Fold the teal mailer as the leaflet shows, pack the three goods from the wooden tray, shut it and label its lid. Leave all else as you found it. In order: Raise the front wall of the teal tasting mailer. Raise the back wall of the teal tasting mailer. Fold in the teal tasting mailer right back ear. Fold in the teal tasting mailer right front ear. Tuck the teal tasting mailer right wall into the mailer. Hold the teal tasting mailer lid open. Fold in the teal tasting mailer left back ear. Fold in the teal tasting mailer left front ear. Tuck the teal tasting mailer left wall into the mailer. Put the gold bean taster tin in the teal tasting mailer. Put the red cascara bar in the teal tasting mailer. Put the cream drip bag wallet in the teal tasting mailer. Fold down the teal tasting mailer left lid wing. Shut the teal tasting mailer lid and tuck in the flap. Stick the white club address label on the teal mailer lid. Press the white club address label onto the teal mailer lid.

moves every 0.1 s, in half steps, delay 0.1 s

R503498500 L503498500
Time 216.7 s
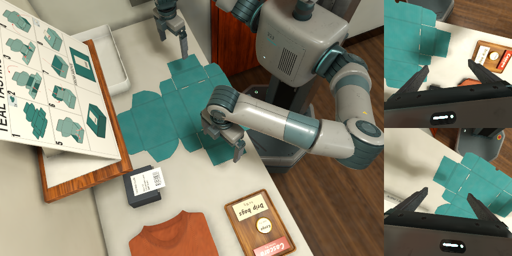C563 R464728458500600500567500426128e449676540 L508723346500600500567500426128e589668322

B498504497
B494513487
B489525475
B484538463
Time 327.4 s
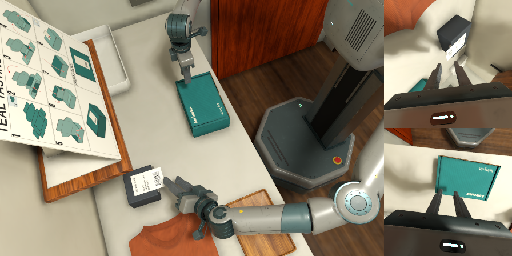C563 R476733424500600500531500405036e500682504 L464743324437549561427436476040e589691293

R503498503 L502494504
hold
hold
L503496503
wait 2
R502498501 L495514514
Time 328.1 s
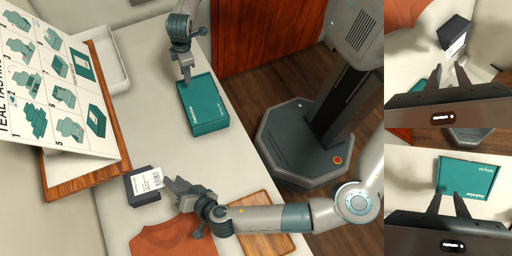C563 R476733425500600500531500405036e500682505 L464743324437549561427436476040e589691293

L488532526
L481548539497502500500
L478550540
L468538525
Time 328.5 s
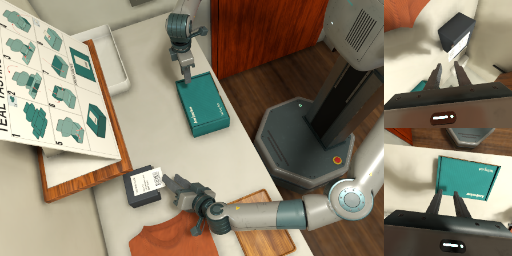C563 R476733425500600500531500405036e500682505 L461748328438549561427436477040e587693295

L457520507
L448506492
L447496488
L460488491
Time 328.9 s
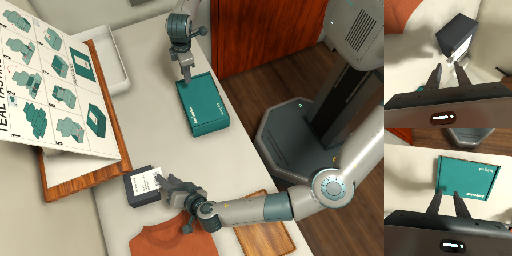C563 R476733425500600500531500405036e500682505 L454752329438549561427436478040e579695303

L477482496
L491476498
L498474499
L503480500
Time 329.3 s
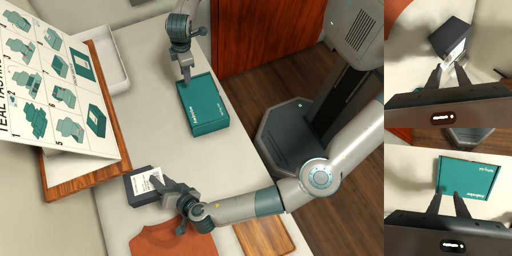C563 R476733425500600500531500405036e500682505 L450749328438550561427436478040e571693310

hold
hold
hold
hold
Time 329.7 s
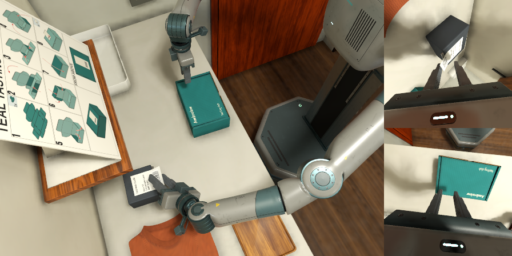C563 R476733425500600500531500405036e500682505 L450748328438550561427436478040e572692309

L504496501500500500460
hold
hold
hold
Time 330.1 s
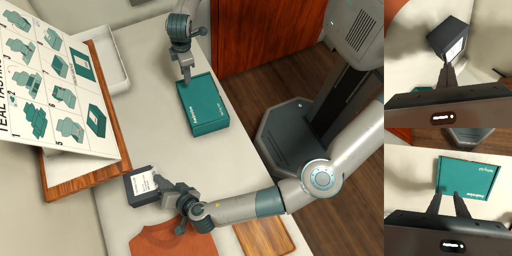C563 R476733425500600500531500405036e500682505 L450748328438550561427436478000e572692309

hold
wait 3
L506498502
hold
hold
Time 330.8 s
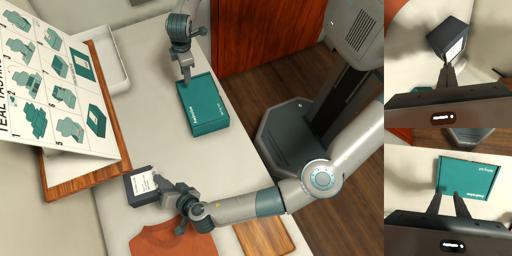C563 R476733425500600500531500405036e500682505 L450748328438549561427436477000e572692309

hold
L510460504
L516426506
L525400511500500503500
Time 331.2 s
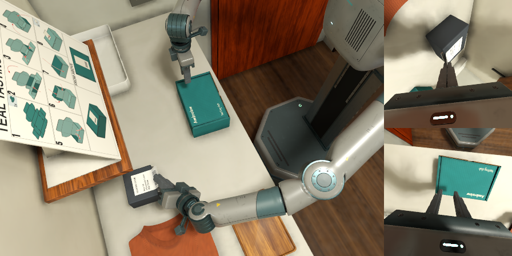C563 R476733425500600500531500405036e500682505 L450746328438550561427436477000e572692308

L538402520499500504500
L559426536496500510500
L578450550495500514500
L601472567496500520500
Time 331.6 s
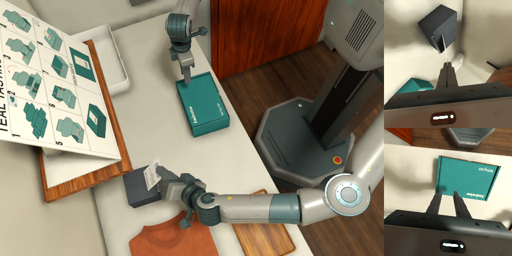C563 R476733425500600500531500405036e500682505 L456732331436549559429433478000e582685296

L619488580494502524500
L633496591495502527500
L641502597493502529500
L631502591493502526500
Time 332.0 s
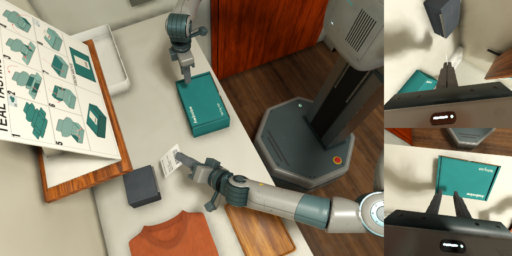C563 R476733425500600500531500405036e500682505 L474730343430543557438424481000e600685284

L609500579494502522500
L588498567495502517500
L576498559498502514500e492426488
L578498560497502516500e487436494
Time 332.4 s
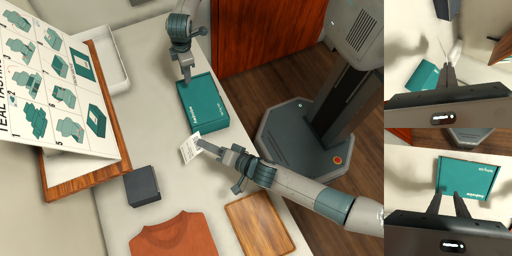C563 R476733425500600500531500405036e500682505 L490731355425536556448416484000e609676277

L597502575495502517500e484450500
L602506593493500520500
L587506611494500519500e456502520
L554508627495500514500e430528537
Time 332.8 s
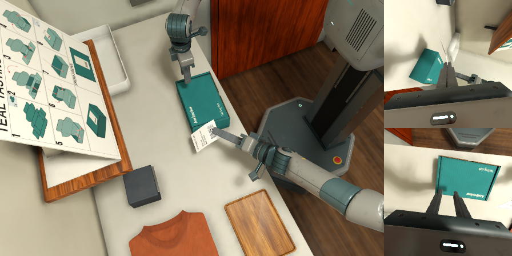C563 R476733425500600500531500405036e500682505 L504732367422529556457411486000e607666277

L512510644e392534562
L479510657e361530588
L460510664499500502500e348524606
L453510669e349526623
